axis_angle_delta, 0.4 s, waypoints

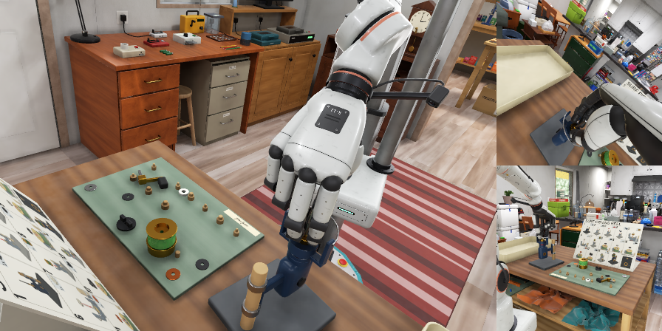R 606 60 187, 0 1 -100, 100 -7 0, 13, tips 21 49 177, 34 83 178, 9 84 178, -14 57 94, -30 56 85. Base. Camera 1015 96 520, -79 -30 -53, -43 89 15

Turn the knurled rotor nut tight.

position: 0.0 0.0 -0.7; gripper: 0.6; thumb: 0.0 0.4 -0.1; index: 0.0 -0.1 0.0; middle: 0.0 -0.2 0.0; ring: 0.0 0.0 0.0; little: 0.0 0.0 0.0
base: 0.0 0.0 0.0
